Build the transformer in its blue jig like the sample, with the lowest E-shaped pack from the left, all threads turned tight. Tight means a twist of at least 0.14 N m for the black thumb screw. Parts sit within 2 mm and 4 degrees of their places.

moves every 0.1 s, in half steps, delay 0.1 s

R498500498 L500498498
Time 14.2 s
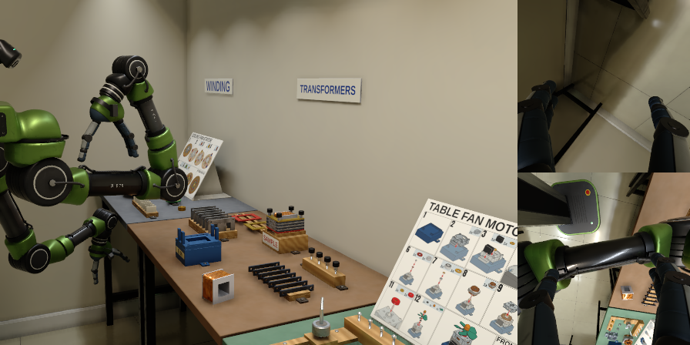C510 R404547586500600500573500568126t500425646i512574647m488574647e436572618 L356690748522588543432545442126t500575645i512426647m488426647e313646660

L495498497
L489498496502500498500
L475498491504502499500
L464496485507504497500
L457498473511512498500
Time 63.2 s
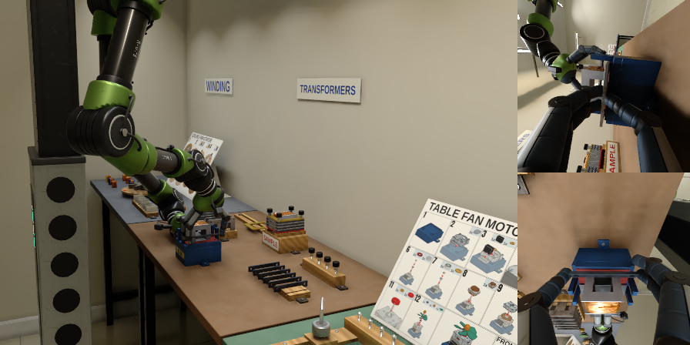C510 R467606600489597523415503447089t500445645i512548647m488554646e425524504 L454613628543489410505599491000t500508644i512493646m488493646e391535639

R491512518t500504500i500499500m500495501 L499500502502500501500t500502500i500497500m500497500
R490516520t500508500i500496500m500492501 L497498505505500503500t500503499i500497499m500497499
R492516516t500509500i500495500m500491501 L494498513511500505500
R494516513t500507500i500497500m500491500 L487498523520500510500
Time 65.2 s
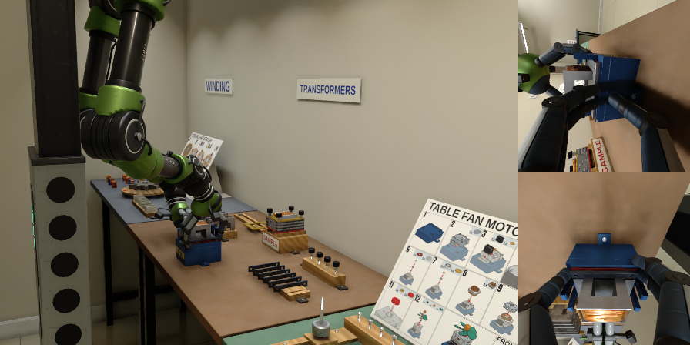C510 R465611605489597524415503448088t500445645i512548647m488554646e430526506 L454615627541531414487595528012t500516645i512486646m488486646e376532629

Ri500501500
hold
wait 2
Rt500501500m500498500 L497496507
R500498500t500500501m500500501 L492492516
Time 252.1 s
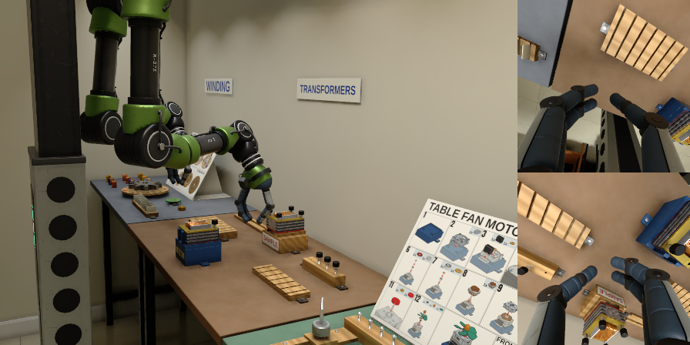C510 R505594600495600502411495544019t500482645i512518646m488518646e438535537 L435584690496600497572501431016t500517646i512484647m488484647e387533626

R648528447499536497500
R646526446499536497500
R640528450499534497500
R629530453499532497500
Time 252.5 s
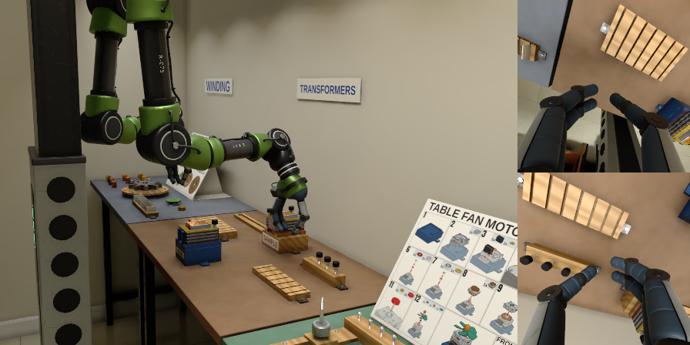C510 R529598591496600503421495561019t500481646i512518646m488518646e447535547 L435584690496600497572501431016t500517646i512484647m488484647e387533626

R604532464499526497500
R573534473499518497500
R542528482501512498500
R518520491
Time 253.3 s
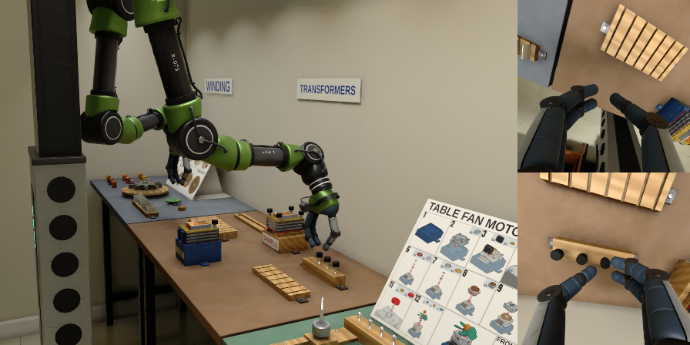C510 R548606585497600503432495573019t500481646i512518646m488518646e463532555 L435584690496600497572501431016t500517646i512484647m488484647e387533626

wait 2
R498500499
R497504501
R497512501
R499518502
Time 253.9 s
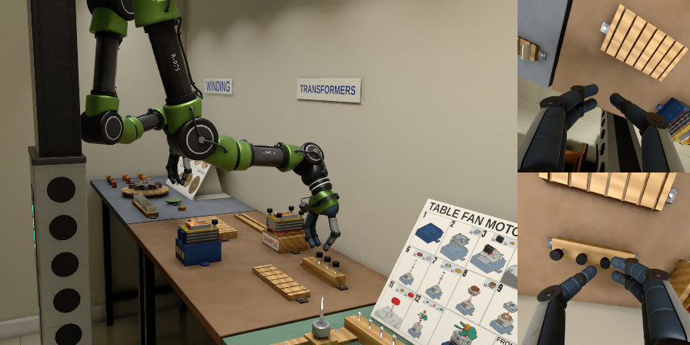C510 R548607585497600503432495573019t500481646i512518646m488518646e463532555 L435584690496600497572501431016t500517646i512484647m488484647e387533626

R499522502
R499524502
R497522501
R498518499t500505500i500497500m500496500
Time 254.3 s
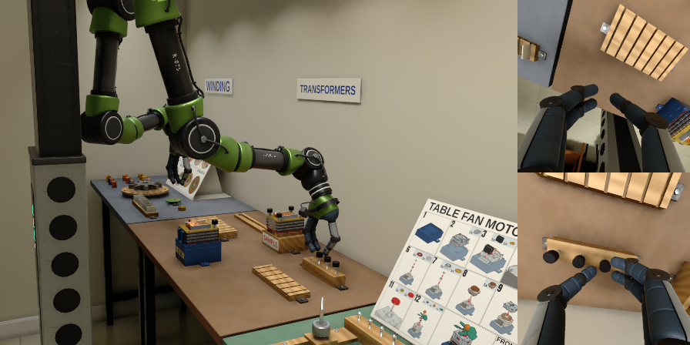C510 R548611586497600503432495573019t500481646i512518646m488518646e465532556 L435584690496600497572501431016t500517646i512484647m488484647e387533626

R498512499i500496500
Rt500505500i500496500m500496500
Rt500505500i500496500m500496500
Rt500501500i500496500m500496500
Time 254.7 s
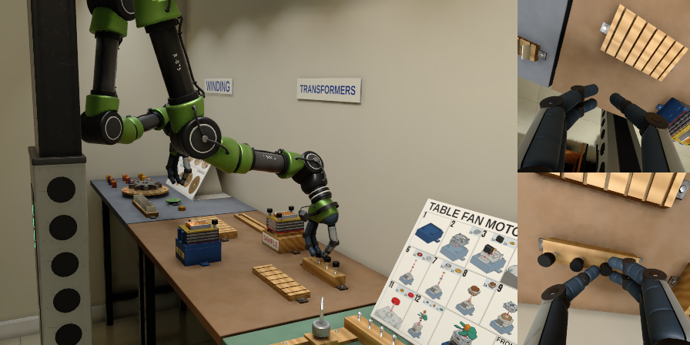C510 R548613586497600503432495573011t500486646i512515646m488514646e465531556 L435584690496600497572501431016t500517646i512484647m488484647e387533626

Rt500502499i500499500m500499500
Rt500506497i500496498m500497498
R498498499t500512495i500493497m500494497
R498494499t500514494i500491496m500491496
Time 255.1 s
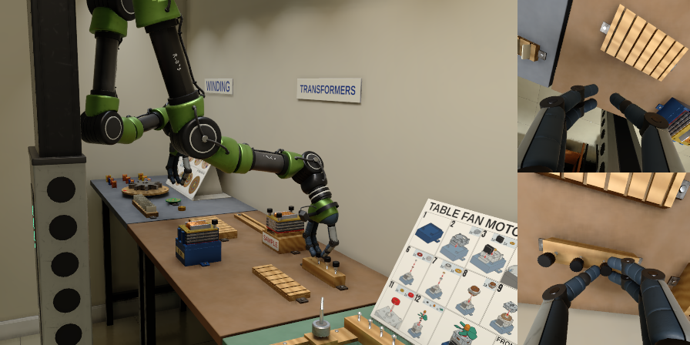C510 R548613586497600503432495573008t500488645i512514646m488513646e465531556 L435584690496600497572501431016t500517646i512484647m488484647e387533626

R498482499t500512495
R498468499i500490496
R496448500498498499500
R488434501500494500500
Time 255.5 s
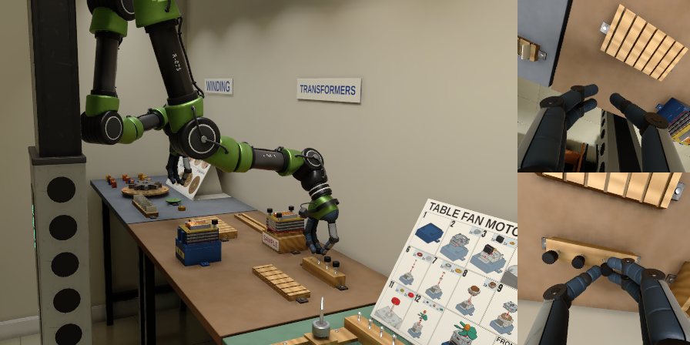C510 R548610586497600503431496573007t500489645i512514646m488513646e464532556 L435584690496600497572501431016t500517646i512484647m488484647e387533626

R468426507499482502500
R443426517499468502500
R409436527499446502500
R381444536500430500500
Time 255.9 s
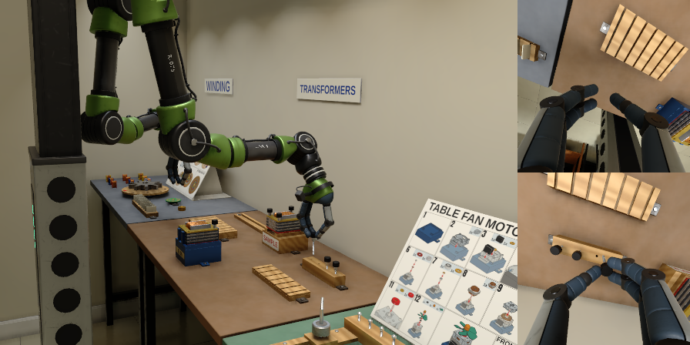C510 R542598588496600502423496564007t500489645i512514646m488513646e459533553 L436584690496600497572501431016t500517646i512484647m488484647e387533626

R360452541499418502500
R352454544499414502500
R351456546501412503500
R351458546501412503500
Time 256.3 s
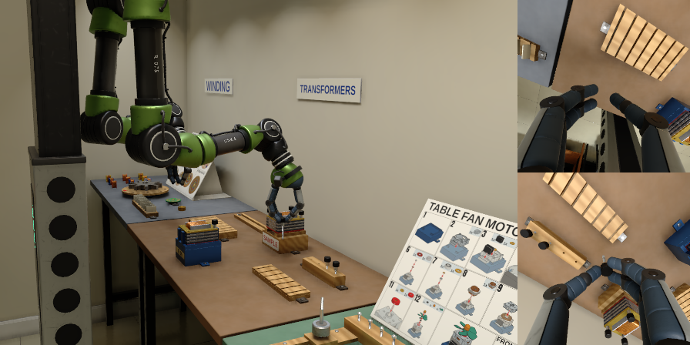C510 R520590595496600499403496523007t500489645i512514646m488513646e442535543 L435584690496600497572501431016t500517646i512484647m488484647e387533626

R351458546501412503500
R351458546501412503500
R351460546501410503500
R349464545500410504500
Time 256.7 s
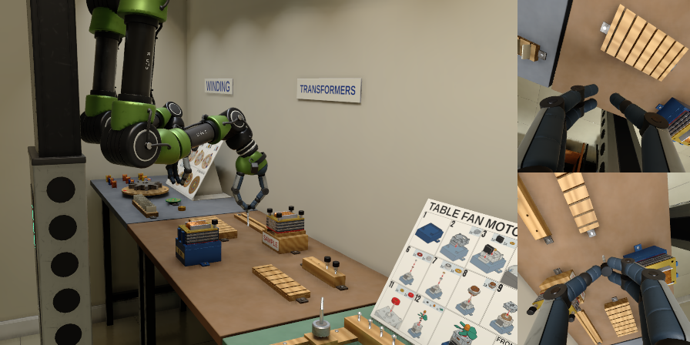C510 R495583602496600497404495473007t500489645i512514646m488513646e433533530 L435584690496600497572501431016t500517646i512484647m488484647e387533627

R347474546500410504500
R346484548502410505500
R349496547502412505500
R354508545500414504500
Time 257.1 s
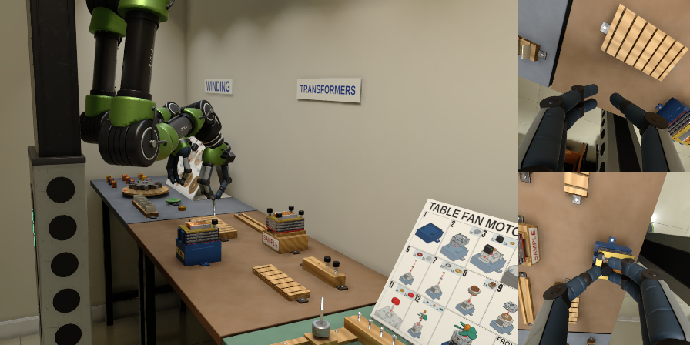C510 R470578610497600494430494429007t500489645i512514646m488513646e435531519 L435584690496600497572501431016t500517646i512484647m488484647e387533627

R375520538500428504500
R403532531500444504500
R439538520501466503500
R466538510501482503500
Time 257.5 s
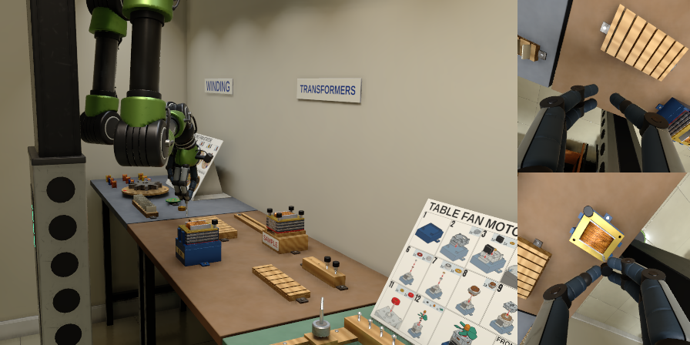C510 R451582616499600493463493407007t500489645i512513646m488513646e442531518 L435584690496600497572501431016t500517646i512484647m488484647e387533627

R486530502
R496518500
R498510499
hold
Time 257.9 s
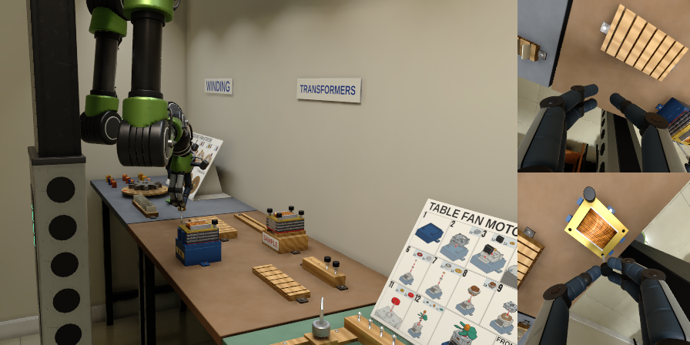C510 R448586617498600493468493406007t500489645i512513646m488513646e443531518 L435584690496600497572501431016t500517646i512484647m488484647e387533626

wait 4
R500500500
R500502500
hold
R500504500498500499500
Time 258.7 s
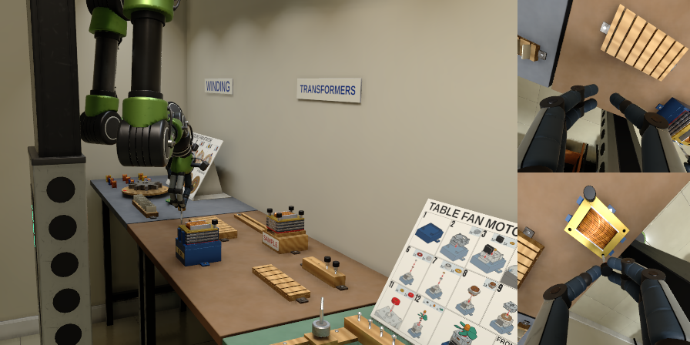C510 R448587617498600493468493406007t500489645i512513646m488513646e443531518 L435584690496600497572501431016t500517646i512484647m488484647e387533626

R500504500
R500506500
R500508500
R498510499
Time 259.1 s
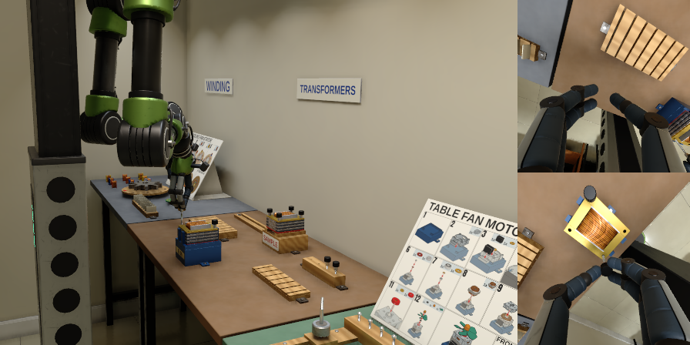C510 R448587617498600492468492406007t500489645i512513646m488513646e443532519 L435584690496600497572501431016t500517646i512484647m488484647e387533626

R498510499
R498508499
R498508499t500510496m500491497
hold
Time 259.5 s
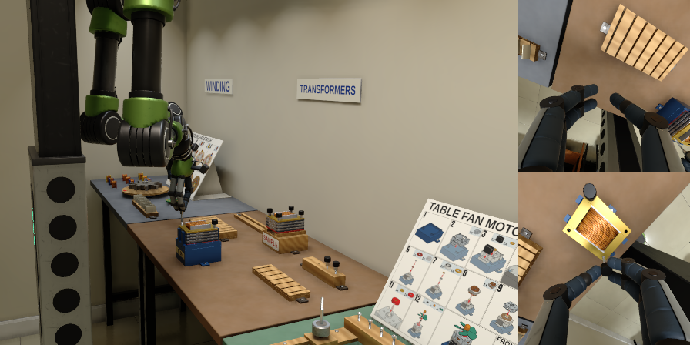C510 R448589618498600492468492406007t500489645i512513646m488513646e443532519 L435584690496600497572501431016t500517646i512484647m488484647e387533626

hold
hold
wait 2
R501502498
R501506498
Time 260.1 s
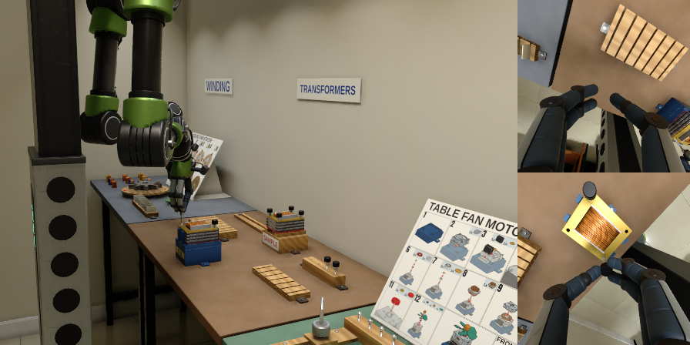C510 R448590618498600492468492406007t500489645i512513646m488512646e443532519 L435584690496600497572501431016t500517646i512484647m488484647e387533626

R500512500
R498514499
R498512499
R498510499
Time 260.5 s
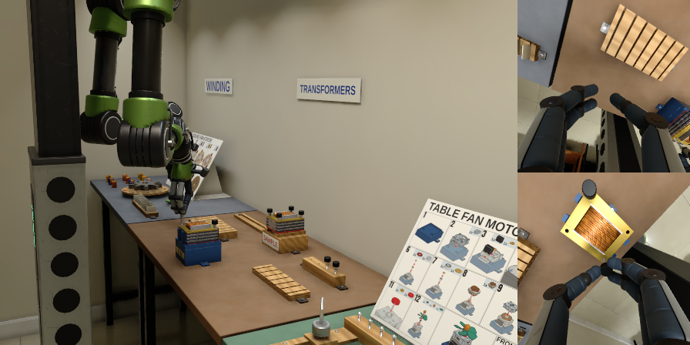C510 R448592618498600492468492406007t500489645i512513646m488512646e443532519 L435584690496600497572501431016t500517646i512484647m488484647e387533626

hold
hold
R500502500
hold
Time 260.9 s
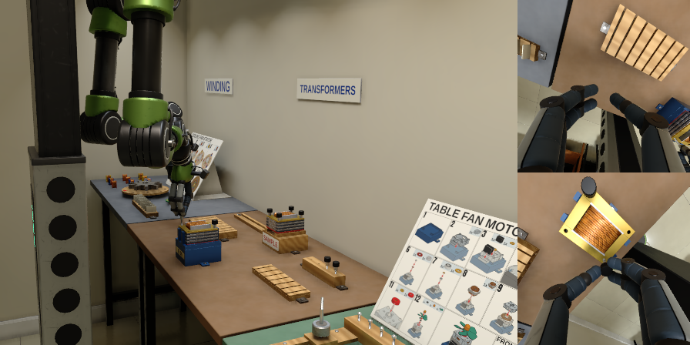C510 R448593618498600492468492406007t500489645i512513646m488512646e443532519 L435584690496600497572501431016t500517646i512484647m488484647e387533626

hold
hold
R498502499
R498504499
R499508497
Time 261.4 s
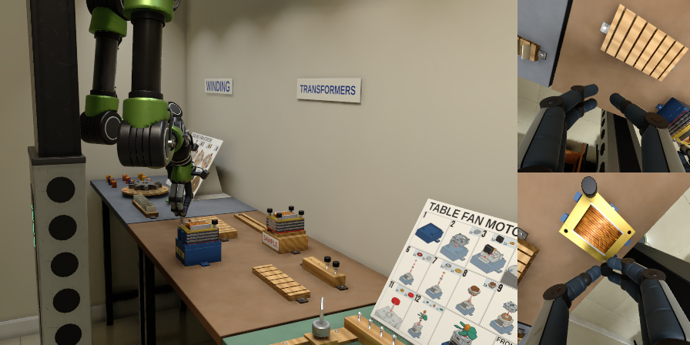C510 R448593618498600492468492406007t500489645i512513646m488512646e443532519 L435584690496600497572501431016t500517646i512484647m488484647e387533626

R499512497
R499516497
R500516500
R500514500
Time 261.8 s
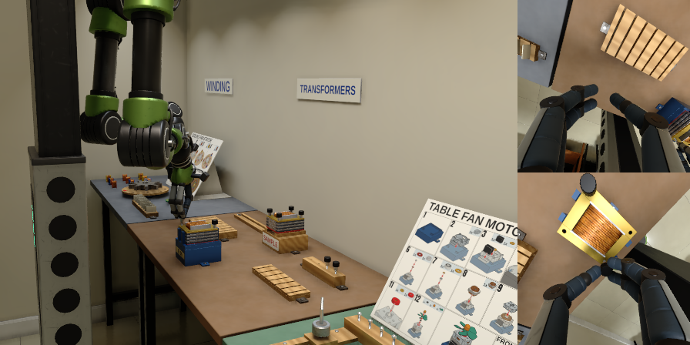C510 R448595617498600492468492406007t500489645i512513646m488512646e443532519 L435584690496600497572501431016t500517646i512484647m488484647e387533626

R500510500
R498508499
R498506499501502498500
R500502500501514498500i500489495m500491496
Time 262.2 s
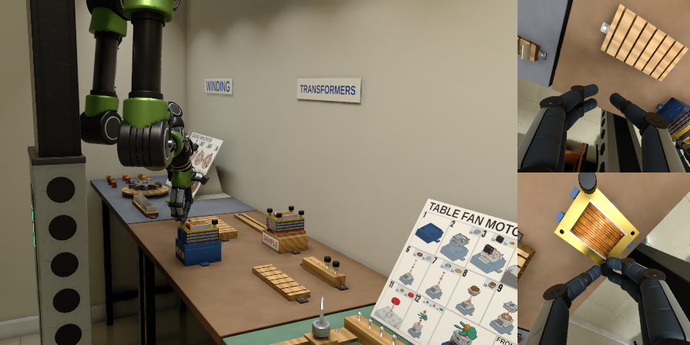C510 R448597618498600492468492406007t500489645i512513646m488512646e443532519 L435584690496600497572501431016t500517646i512484647m488484647e387533626

R501500498500532500500
R503500499500560500500
R504500497500586500500
R504500497498610499500
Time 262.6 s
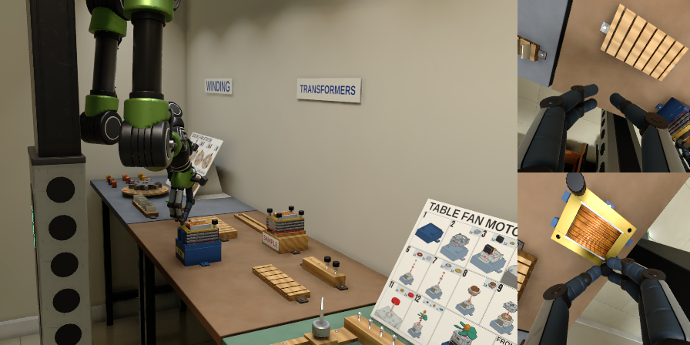C510 R448598617497600493448492415007t500489645i512513646m488512646e444532521 L435584690496600497572501431016t500517646i512484647m488484647e387533626

R503500495498626499500
R503500495501636498500
R503500495501638498500
R501500494501630498500
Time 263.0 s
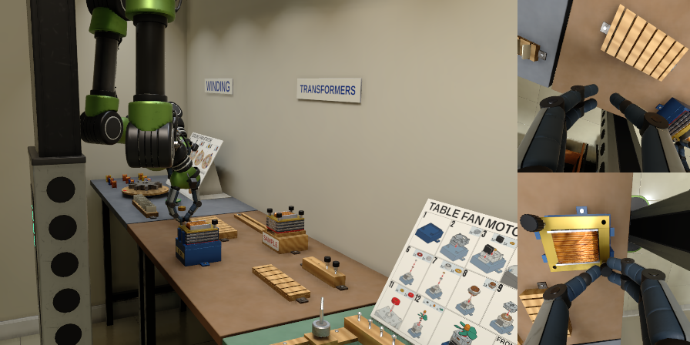C510 R449598617492600496409491460007t500488645i512513645m488512646e445533527 L435584690496600497572501431016t500517646i512484647m488484647e387533627

R500500496498618499500
R499500493498596499500
R498502490497570501500t500506498i500491497m500496499
R498502495t500502500i500497499m500499500
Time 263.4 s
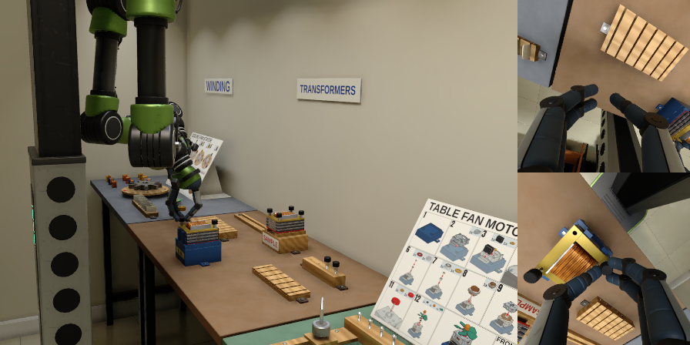C510 R449597617493600502406492533005t500489644i512514646m488510645e444535536 L435584690496600497572501431016t500517646i512484647m488484647e387533626

R497502496499514502500t500499500i500500499m500501500
Rt500498500i500501500m500502500
R496502498499498502500t500496500i500502500m500503500
Rt500496500i500503500m500504500
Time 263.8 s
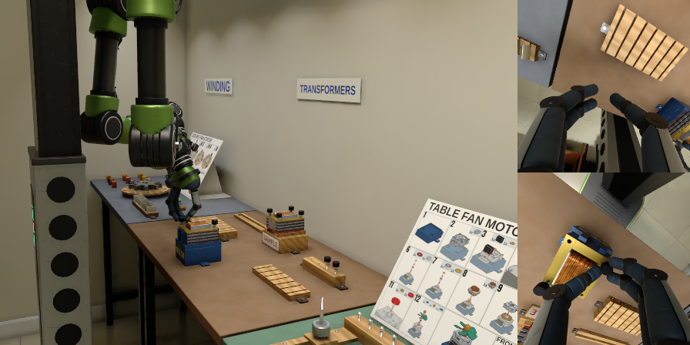C510 R449597616493600503410492543008t500488644i512516646m488511645e444535536 L435584690496600497572501431016t500517646i512484647m488484647e387533626

Rt500496500m500504500
R499502497500498500500t500496501m500503500
Rt500496501i500498500
Rm500499500
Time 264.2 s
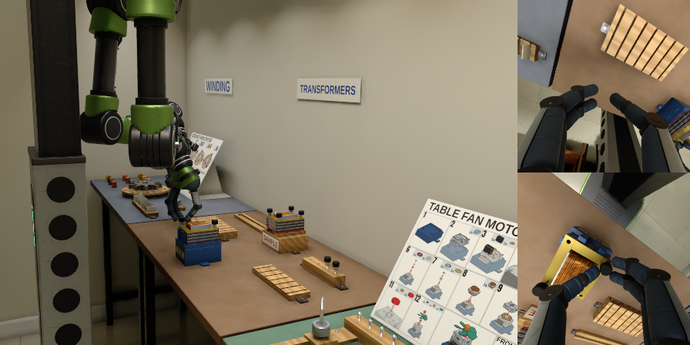C510 R449597616493600502410492542014t500486644i512519646m488515645e443535537 L435584690496600497572501431016t500517646i512484647m488484647e387533626

R498500499500494500500m500499500
R498496499500488500500t500496502
R500486500500472500500
R500474500500452500500
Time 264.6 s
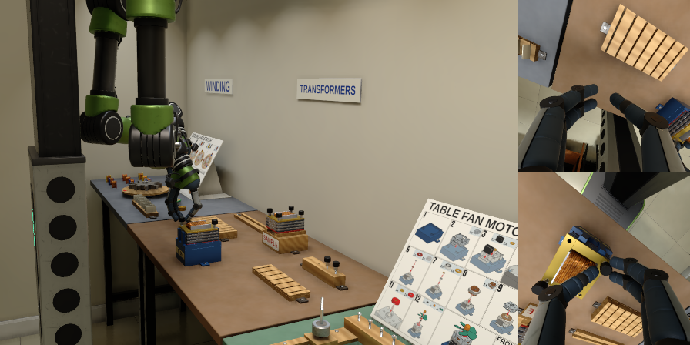C510 R449597616493600502408493539015t500484645i512517646m488515645e444535536 L435584690496600497572501431016t500517646i512484647m488484647e387533626

R507464499500436500500t500499500
R521460493500430500500i500501500m500501501
R548462483500442500500i500501500
R580470468500470500500m500502501
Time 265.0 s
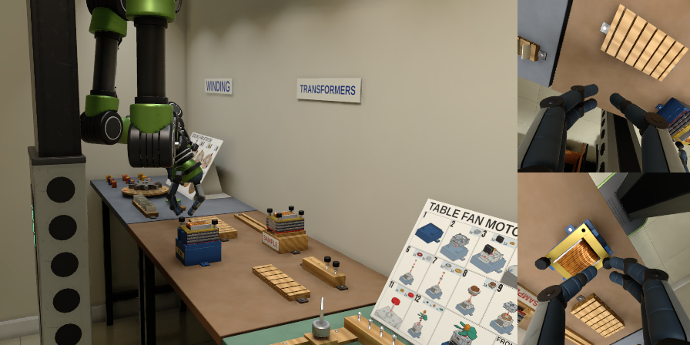C510 R451592616492600499400492505017t500482645i512517646m488515646e444534532 L435584690496600497572501431016t500517646i512484647m488484647e387533626

R610480455501498498500
R632492446501520498500
R644502441502534496500
R648510438502540496500
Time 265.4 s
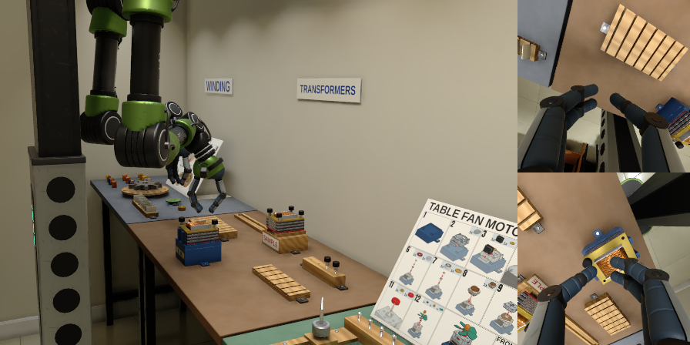C510 R469588609492600499400492503018t500482645i512518646m488517646e440533526 L435584690496600497572501431016t500517646i512484647m488484647e387533626

R649518439500542496500m500501500
R649522439499542497500
R649524439499542497500
R649526439499542497500
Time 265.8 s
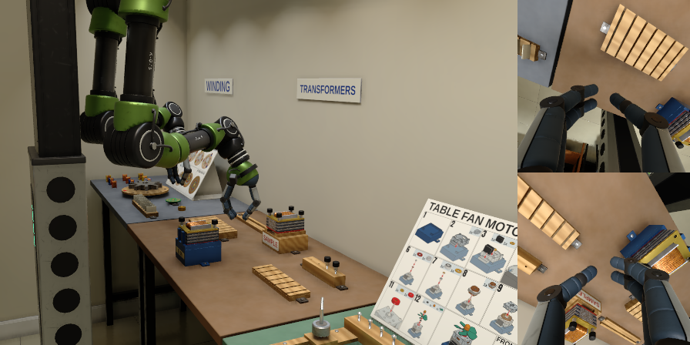C510 R494591599493600501404493526018t500482645i512518646m488517646e435533529 L435584690496600497572501431016t500517646i512484647m488484647e387533626

R649526439498542495500
R649526439498542495500
R649526439498542495500
R649526439500542496500
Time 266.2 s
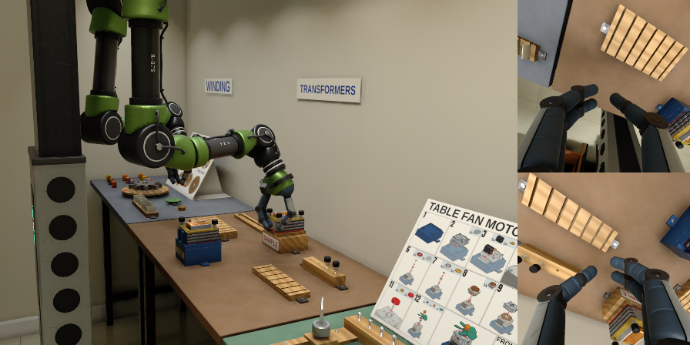C510 R519596589494600502412494547018t500482645i512518646m488517646e439535540 L435584690496600497572501431016t500517646i512484647m488484647e387533626

R646528441500542496500
R638530444499540497500
R614532453499534497500
R584532465499524497500
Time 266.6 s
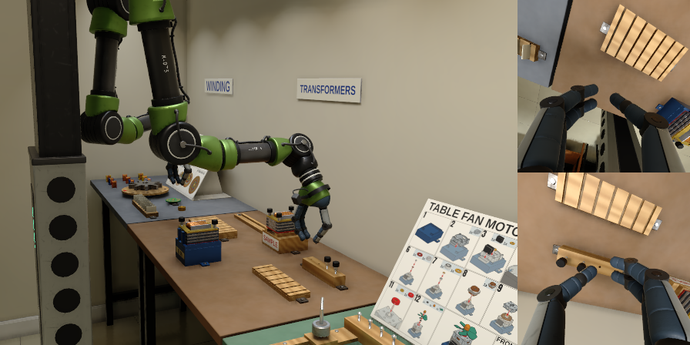C510 R545601579496600503427495568018t500482645i512518646m488517646e458533551 L436584690496600497572501431016t500517646i512484647m488484647e387533626

R551528478499516497500
R525522490
hold
R500506500
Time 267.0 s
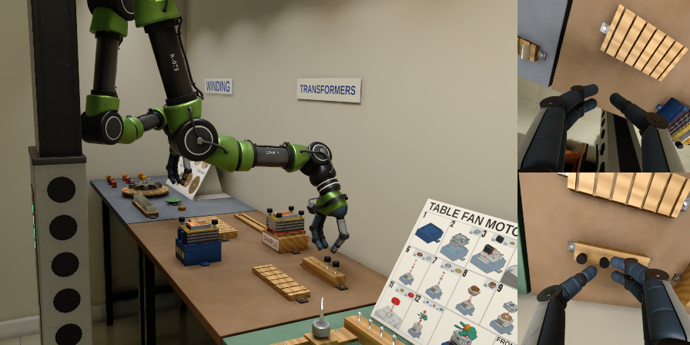C510 R552606576496600503431495573018t500482645i512518646m488517646e464532553 L436584690496600497572501431016t500517646i512484647m488484647e387533626

hold
hold
hold
hold
R498502499
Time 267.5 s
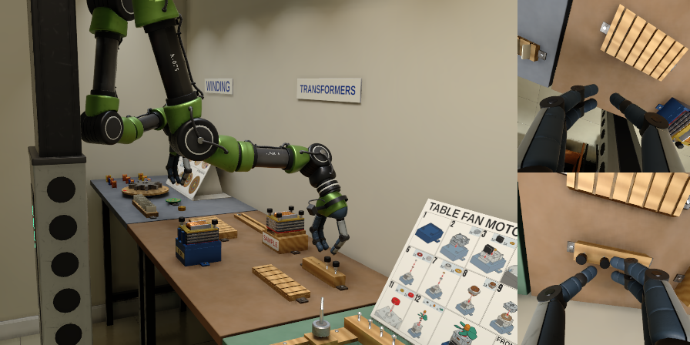C510 R552606576497600503432496573018t500482645i512518646m488517646e464532553 L435584690496600497572501431016t500517646i512484647m488484647e387533626

R500506500
R500512500
R500518500
R498524499
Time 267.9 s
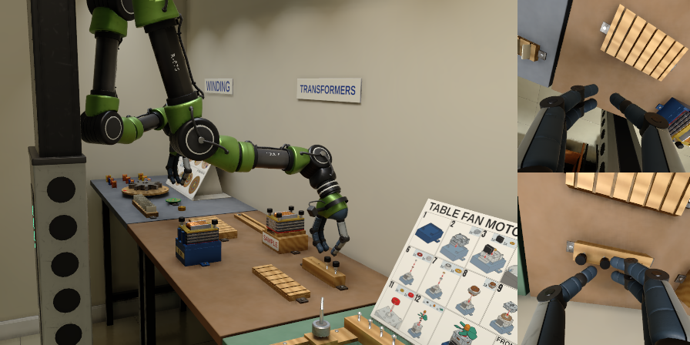C510 R552608576497600503431496573018t500482645i512518646m488517646e465532553 L435584690496600497572501431016t500517646i512484647m488484647e387533626

R498526499
R499522502
R498518499t500503500i500496500m500497500
Rt500504500m500496500
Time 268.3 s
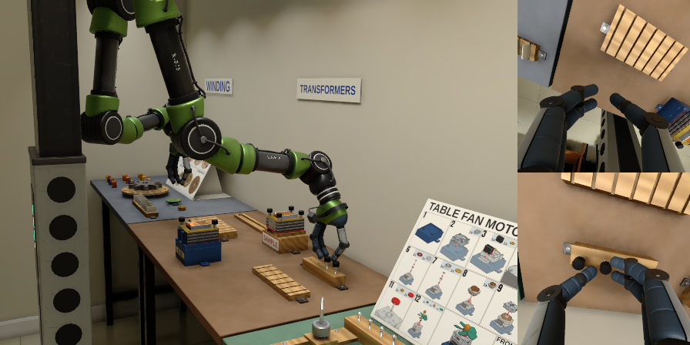C510 R552612576497600503432496573018t500482645i512517646m488517646e466532554 L435584690496600497572501431016t500517646i512484647m488484647e387533626

R498506499t500504500i500496500m500496500
Rt500504500i500495500m500496500
Rt500502500m500496500
Ri500499500m500499500
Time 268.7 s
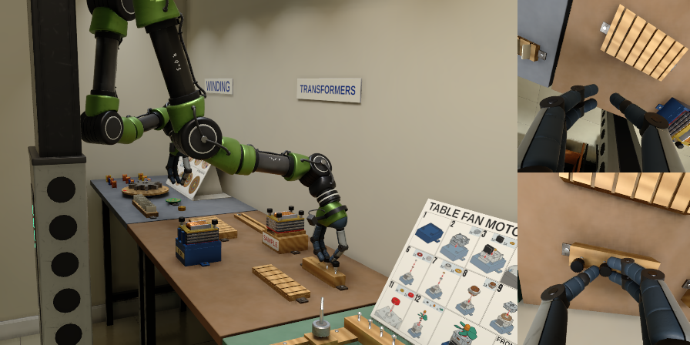C510 R552613576497600503432496573010t500486645i512513647m488514647e466531554 L435584690496600497572501431016t500517646i512484647m488484647e387533626

Rt500506497i500496498m500496498
R498496499t500511495i500493496m500493496
R498490499t500512495i500491496m500491496
R498474499
